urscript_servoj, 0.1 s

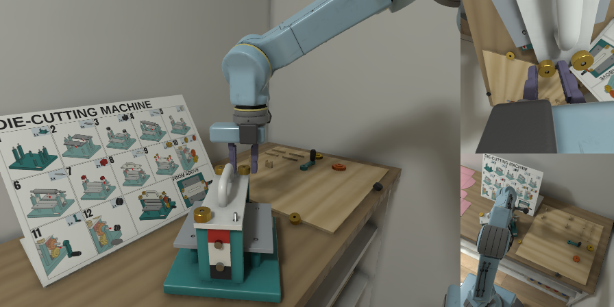R joints 22 24 41 102 -38 72 -114, 523 74 144, 0 0 -100, 86 51 0, 30. Torso joints 454. Base. Camera 227 464 336, 64 -70 -32, -75 -66 -3
servoj([0.3792, 0.4239, 0.7224, 1.7780, -0.6617, 1.2501, -1.9911])
rq_move(149)
set_torso([0.454])
set_base([0.000, 0.000, 0.0000])

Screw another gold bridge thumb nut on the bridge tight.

servoj([0.4223, 0.4493, 0.7856, 1.7658, -0.7094, 1.2700, -2.3011])
